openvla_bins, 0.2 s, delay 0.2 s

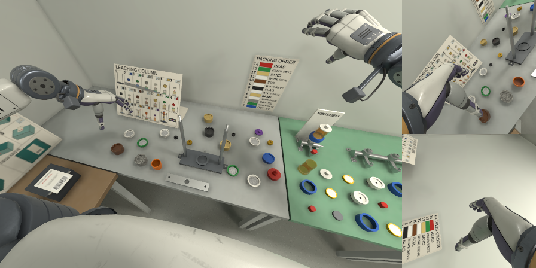R 346 -260 418, 10 -39 92, -71 -67 -20, 96, tips 15 -12 123, 21 106 124, 4 106 125, -13 107 122, -28 104 102. L -323 -61 546, 0 63 78, -61 62 -50, 96, tips 15 12 123, 21 -106 124, 4 -106 125, -13 -107 122, -28 -104 102. Base. Head 15 51. Camera 649, 0 -63 -78

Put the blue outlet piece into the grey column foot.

143 161 131 91 127 154 255 128 128 128 128 128 128 128 128 128 128 128 128 128 128 128 128 128 128 128 128 128 255 128 128 128 128 128 128 128 128 128 128 128 128 128 128 128 128 128 128 128 128
